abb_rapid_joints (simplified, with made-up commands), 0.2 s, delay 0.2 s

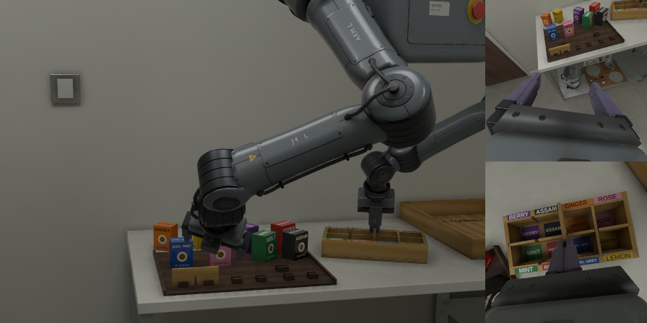R joints 14 44 -63 95 -8 -70 -65, 398 -291 85, 37 -34 -87, -68 -74 0, 5. L joints -54 -2 47 111 -66 8 155, 146 357 199, 74 -37 -56, -59 -75 -30, 94. Torso joints 657. Base. Camera -947 981 568, 84 -52 -17, -53 -85 1
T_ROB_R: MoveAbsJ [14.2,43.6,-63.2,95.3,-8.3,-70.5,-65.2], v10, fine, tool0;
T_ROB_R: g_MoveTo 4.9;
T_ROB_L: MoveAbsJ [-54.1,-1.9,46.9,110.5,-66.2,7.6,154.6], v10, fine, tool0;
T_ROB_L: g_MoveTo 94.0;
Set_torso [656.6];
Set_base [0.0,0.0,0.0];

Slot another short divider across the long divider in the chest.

T_ROB_R: MoveAbsJ [15.0,42.9,-64.9,93.3,-7.0,-69.3,-65.3], v40, fine, tool0;
T_ROB_R: g_MoveTo 0.0;
Set_base [0.1,0.1,0.0];
